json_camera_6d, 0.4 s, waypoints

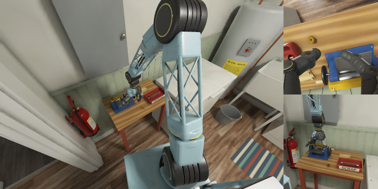R -59 54 956, 0 67 74, -96 22 -19, 42, tips 0 -34 176, 30 124 157, 0 32 178, -30 125 157. Camera 917, 0 -67 -75
{"arm": {"position": [-0.059, 0.054, 0.956], "rotation": [0.291, 0.712, -0.639, -0.957, 0.217, -0.193], "gripper": 0.042, "thumb": [0.000, -0.034, 0.176], "index": [0.030, 0.124, 0.157], "middle": [0.000, 0.032, 0.178], "ring": [-0.030, 0.125, 0.157]}}

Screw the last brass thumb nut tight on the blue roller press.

{"arm": {"position": [-0.028, 0.046, 0.974], "rotation": [0.871, 0.366, -0.328, -0.492, 0.650, -0.579], "gripper": 0.042, "thumb": [0.000, -0.034, 0.176], "index": [0.030, 0.124, 0.157], "middle": [0.000, 0.032, 0.178], "ring": [-0.030, 0.125, 0.157]}}
